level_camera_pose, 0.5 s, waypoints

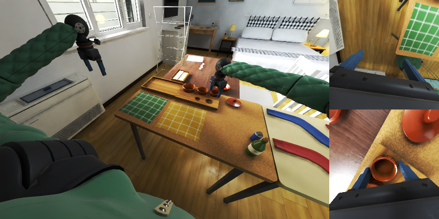R 377 484 684, 7 100 2, 36 0 -93, 79. L -398 284 621, 0 100 0, 88 0 -48, 110. Base. Camera 523, 0 69 72, 100 0 0
R594621421507600502536500407079 L401571405500600500588500452110 B500500500

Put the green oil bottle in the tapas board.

R595605412507600503536500407070 L400571405500600500588500452110
